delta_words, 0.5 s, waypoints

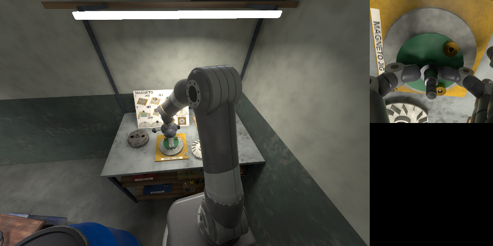R -95 686 513, -1 100 3, -19 -3 98, 26, tips 0 -27 157, 30 95 176, 0 23 160, -30 102 174. Camera 753, 0 70 71, 100 0 0

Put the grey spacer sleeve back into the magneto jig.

R up 15 open 12t500493500i500507496m500507499r500505497
